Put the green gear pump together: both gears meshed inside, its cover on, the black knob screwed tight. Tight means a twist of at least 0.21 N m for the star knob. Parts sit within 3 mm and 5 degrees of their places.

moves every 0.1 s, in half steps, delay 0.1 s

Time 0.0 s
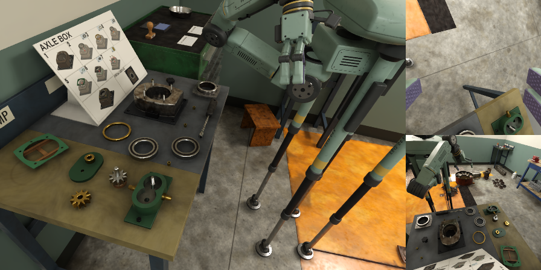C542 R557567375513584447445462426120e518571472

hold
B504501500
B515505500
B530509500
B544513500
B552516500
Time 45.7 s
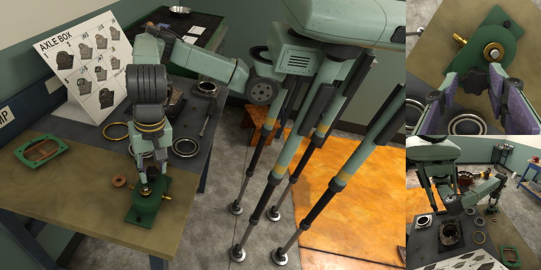C542 R475620349500600500420499440040e469576438

R500500500500382500500e502494500
R500500500500382500500
R499498502500382500500e502492501
R498500500500382500500
R498500500500380502500e500502498
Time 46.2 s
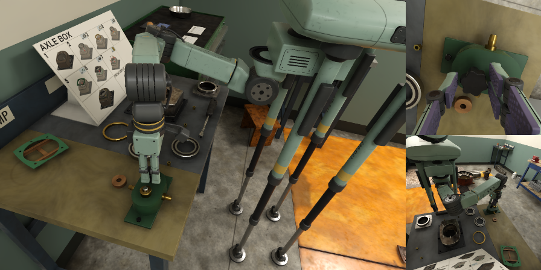C542 R475620349500600499519499402040e469577438

R500500500500382500500e502494500
R500500500500388500500
R500500500500430500500
R500500498500474500500
hold
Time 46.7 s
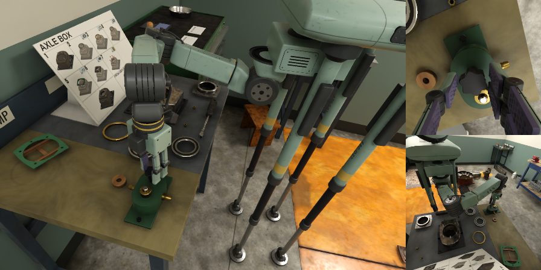C542 R475620349500600499582499442040e468578437

R500500500
R500502502500510500487
R500502502500550500500
R500500500500594500500
R502498500500616500500
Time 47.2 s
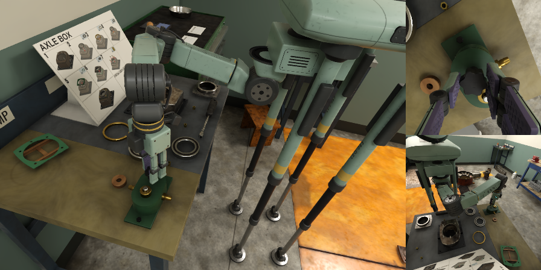C542 R475621349500600499564499423032e468577438

R500498500500618500500e514456507
R500498500500618500500
R500498500500618500492e509478502
R500498500500620500500e504492499
R500498500500618500500e504490499
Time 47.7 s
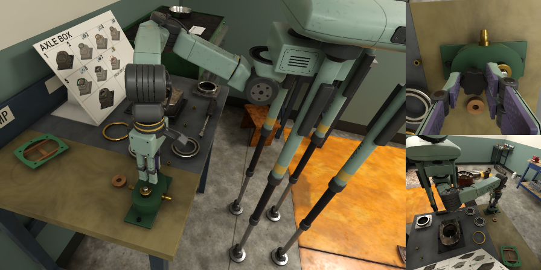C542 R475621349500600500449500414031e472567439

R500498502500618500500e500498498
R500498502500618500500e500500498
R502498501500618500500e500502498
R502498501500616500500e500500498
R502498501500616500500e499502496
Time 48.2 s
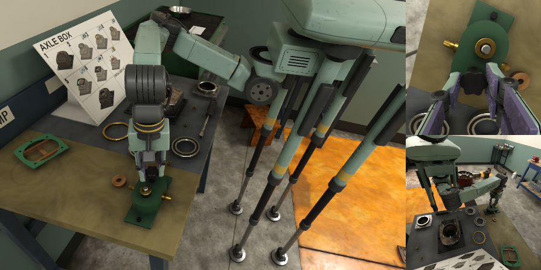C542 R475621348500600500400500497031e472567439

R502498501500620500500
R502498501502620500500e500502498
R502498501502618500500e500500498
R502498501500620500500e496510499
R502498501500622500500
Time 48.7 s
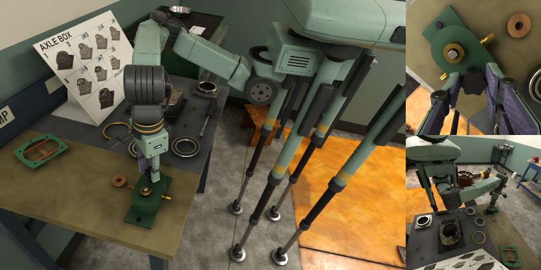C542 R474621348500600500453500588031e472567438

R502498501500620498500e500500500
R502500501500616498500e500502500
R504500499500618498500e498506500
R504500499500618500500e500500500
R502500500500620500500
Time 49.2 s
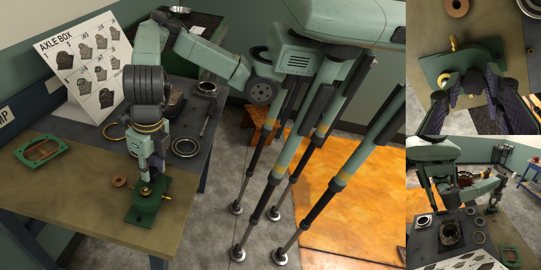C542 R474621349500600501568500573031e472567438

R502500500498612500500
R502498500498568500500e509480504
R502498500500526500500
hold
hold
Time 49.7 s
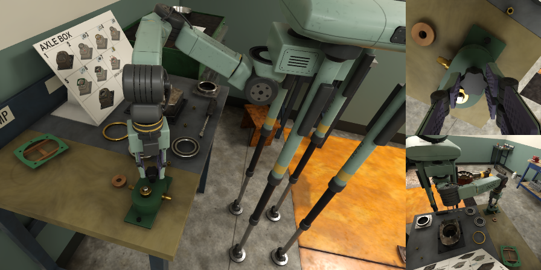C542 R474621349500600500596500527031e474562439

R501498498500448500510
R501498498500398500508
R501500498500380500500
R500502500500380500500e482546494
R500500500500380500500
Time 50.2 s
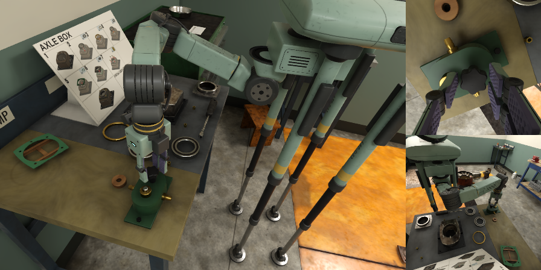C542 R475621348500600500545500589040e470570438

R502500500500384500500
R502500500500384500500
R502500500500382500500e497512495
R500500500500380500500e500502498
R500500500500380500500
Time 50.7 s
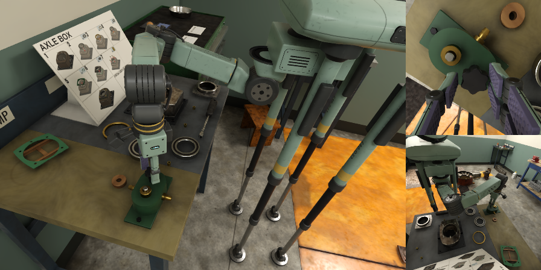C542 R475620348500600500439500579040e469576437

R500502500500384500500e500500500
R500502500500380500500
R500498502500378500500e500498502
R500500502500380500500e503492503
R500500502500382502500
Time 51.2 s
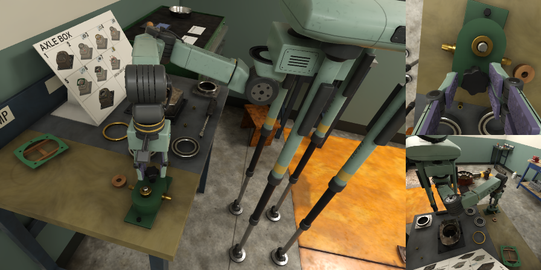C542 R475621349500600500400500491040e468577437

R500500500500384500500e500498502
R500500500500382500500
R498500500500380500500e499506502
R500500500500382500500e502492501
R500500500500382500500
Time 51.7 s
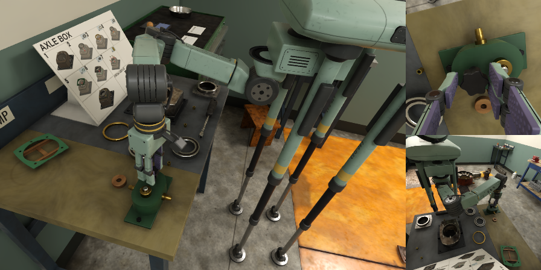C542 R475621349500600499464499407040e468577437

R500500502500380500500e502494500
R498500500502380500500
R498498500500382500500e497510497
R500500498500388500500e502492501
R500500500500432500500
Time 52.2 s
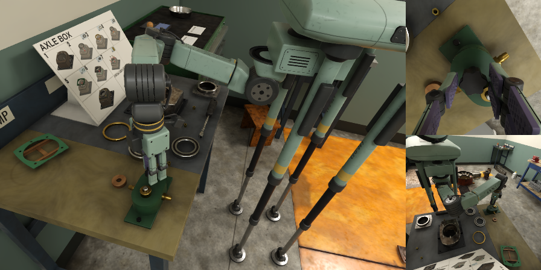C542 R475621349500600500575499434040e469577438

R500500500
R500502500500496500500
hold
hold
R500500500500552500487
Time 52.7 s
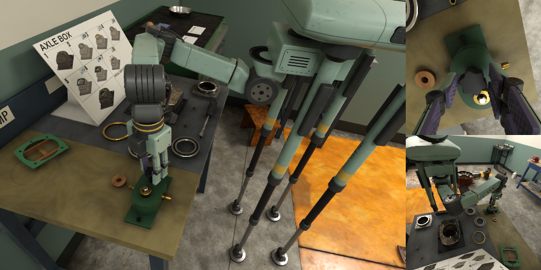C542 R475621349500600500582499443040e469576438

R500500500500600500500
R500498502500618500500e515456509
R500498502500618500500
R502498500500618500500e509474504
R502498500500618500491e502494500
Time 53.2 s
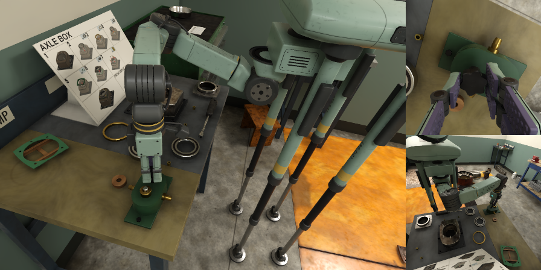C542 R475621349500600500492500400032e472568439

R502498501500618500500e500500500
R502498501500620500500e500500500
R502498501500618500500e504490499
R502498501500620500500e500500498
R502498501500618500500e500498500
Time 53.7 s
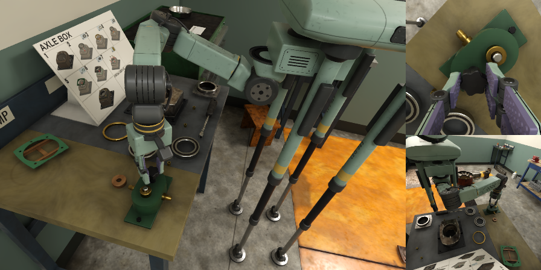C542 R475621348500600500407500464031e472567439

R502498501500620500500e498506499
R502498501500620500500
R502498501500618500500e500500500
R502498501500618500500e500500500
R502498501500618500500e498506499
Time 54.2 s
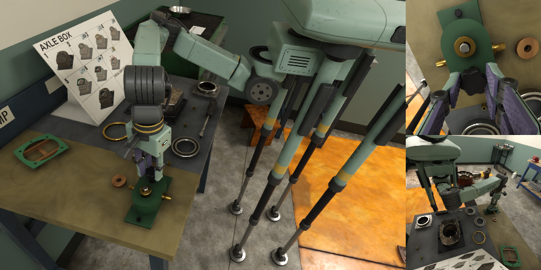C542 R474621348500600500427500569031e472567438

R504498501500620500500e502496500
R504498501500618500500e498506499
R504500499500618500500e500500500
R502500500500618500500e500498500
R502500500500618500500e500500502
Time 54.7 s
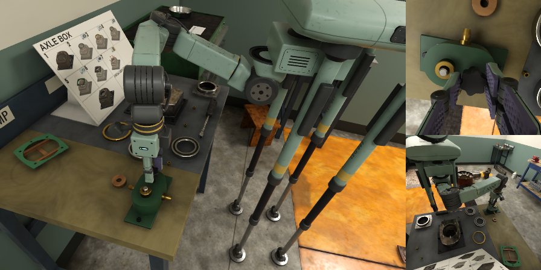C542 R474621349500600500531500595031e472567438

R502500500500618500500
R502500500500618500500
R502500500500612500500e505488503
R502500500500570500500e494514501
hold
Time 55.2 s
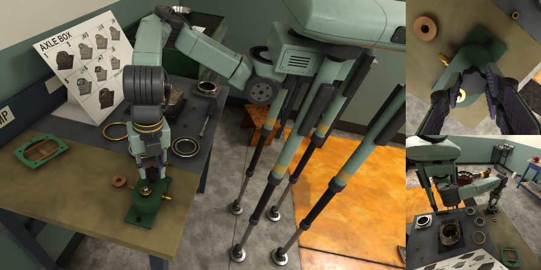C542 R475621349500600500596500529031e473564439

hold
R502498500498500500500
hold
R502498500500492500510
R501498498500450500508
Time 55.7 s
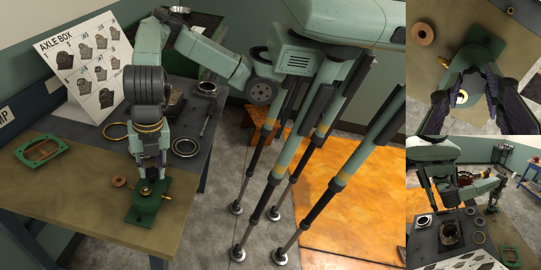C542 R475621349500600500596500528031e473565439

R501498498500404500500
R500502500500386500500e484540496
R500502500500382500500
R500500500500380500500
R501498498500382500500e488538493
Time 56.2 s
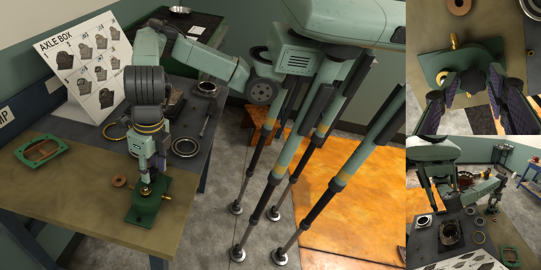C542 R475621349500600500525500597039e469574438

R500500500500382500500e495516497
R500502500500380500500e500500500
R500500500500380500500
R502500500500380500500e502494500
R500500500500384500500
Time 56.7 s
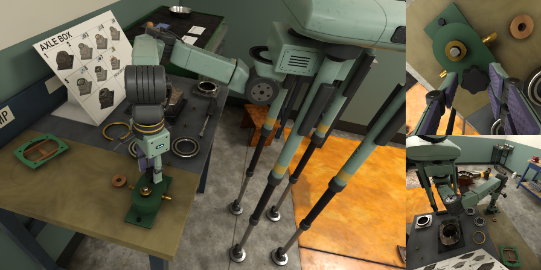C542 R475621348500600500424500565039e469576437

R500500502500380500500e500498502
R500500502500380500500e500498502
R500500502500382500500
R500500500500382500500e501498504
R500500500500384500500
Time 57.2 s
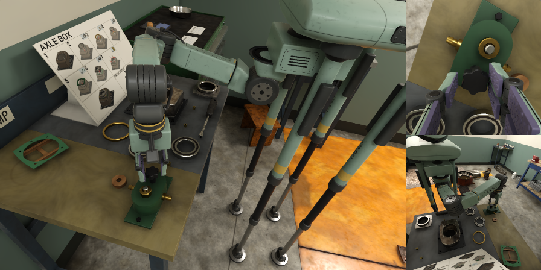C542 R475621349500600500409500459039e469577437

R500500500500380500500e500498502
R500500500500382500500e502492501
R498500500500382500500
R499500502500380500500e500498502
R498500500500382500500
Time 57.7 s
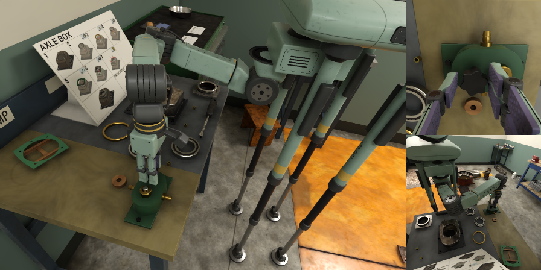C542 R475621349500600500497500400039e469577438

R500500500500380500500e500502498
R500502500500380500500e502494500
R500500500500382500500
R500498500500380500500
R500500498500388500500
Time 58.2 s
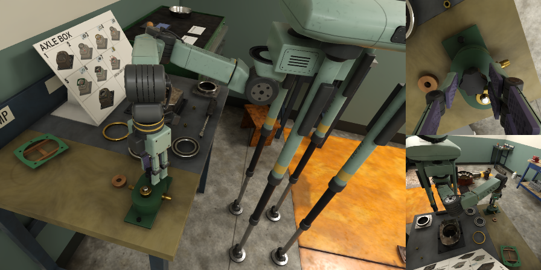C542 R475621349501600500589499455039e468579437

R498500500500432500500
R500500500
R500500500
hold
R500500500500500502481
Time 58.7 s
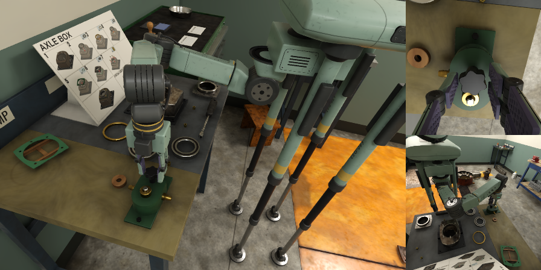C542 R475621349501600500599499483039e467581436

hold
R500500500500500500500
hold
hold
hold
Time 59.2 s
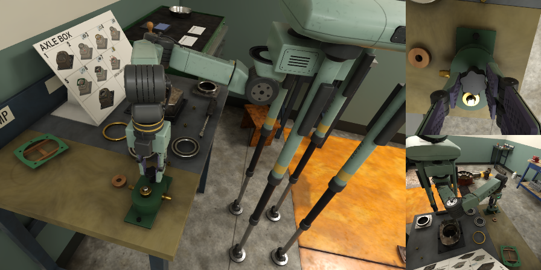C542 R475621349500600500599500483032e467581436

hold
hold
R502500500500508500500
R502500500500550500500
R502500500500594500500
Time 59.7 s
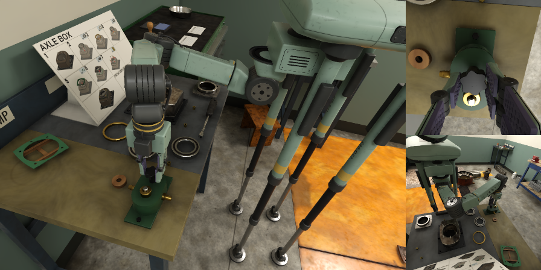C542 R475621349500600500595500469031e468580437

R502500500500614500500
R502500501500618500500
R502500501500618500500
R502500501500616500500e513462509
R502500500498616500500
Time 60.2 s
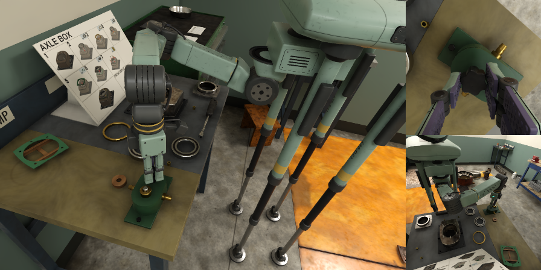C542 R475621349500600500516500401031e470571438

R502500501498618500500
R502500501500620500500e505488503
R502500501500616500500
R502500501500618500500e498504500
R502500501500616500500e498504500
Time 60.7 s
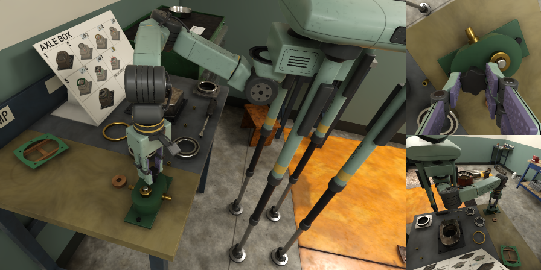C542 R475621348500600500419500441031e472567439

R502500501500618500500e496510501
R502500501500618500500
R502500501500616500500e500500500
R502500501500618502500e500500500
R502500501500618502500e498506499
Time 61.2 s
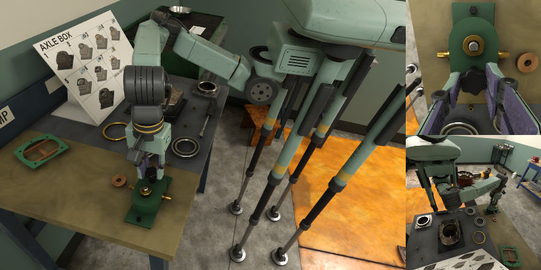C542 R475621348500600500412500547031e472567438

R502500501500618500500e500500500
R502500501500618500500e502496500
R502500501500614500500e500500498
R502500500500596500500
R502500500500566500500
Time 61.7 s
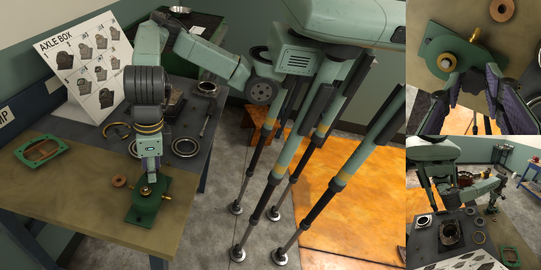C542 R474621349500600500494500600031e472566439

R502500500500538500500
hold
hold
R504500499500504498529
hold
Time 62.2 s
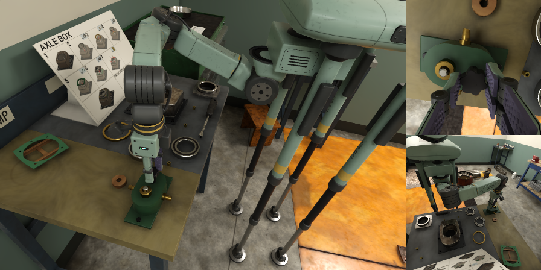C542 R475621349500600500510500599033e473565439

hold
hold
hold
hold
R500494500e498508499
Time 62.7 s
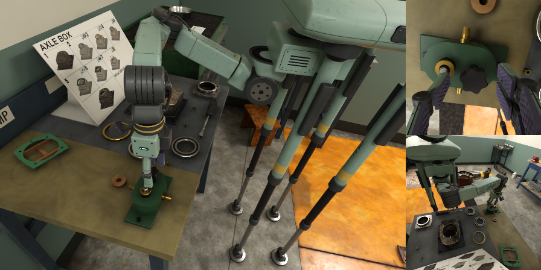C542 R475621348500600500511500599060e473565439

R502464501497500505500e494516501
R506430507492500510500e502498516
R518408522475500525500e521474559
R532404531462500538500e521490585
R530414530465500533500e515502570
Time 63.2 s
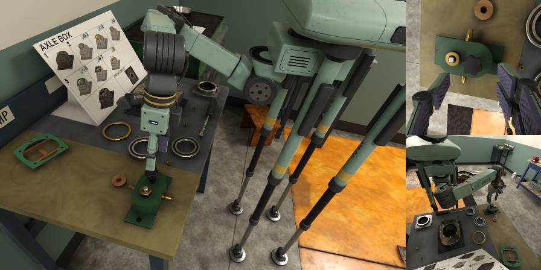C542 R479602352482597483510519598060e475564450

R517434519479500522500e512496542
R506466507490500511500
hold
hold
hold
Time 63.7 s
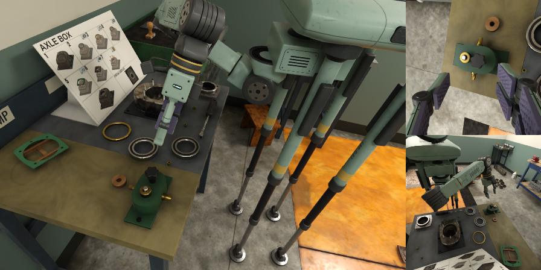C542 R481593355473592473507530595060e477563456

hold
hold
R500500500
hold
hold
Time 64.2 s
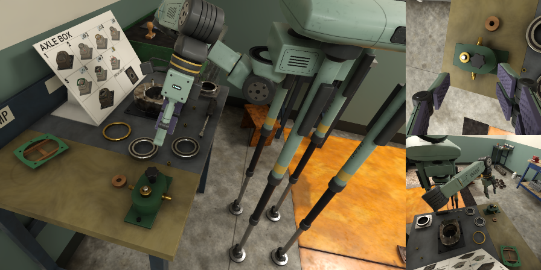C542 R481593355473592473507530595060e477563455

hold
hold
hold
hold
hold
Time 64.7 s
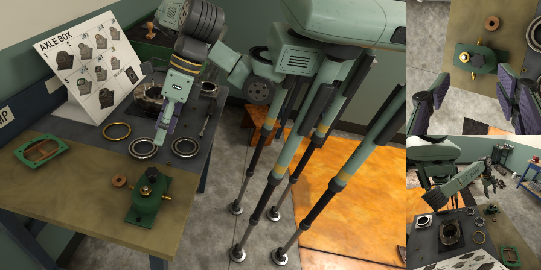C542 R481593355473592473507530595060e477563455

done
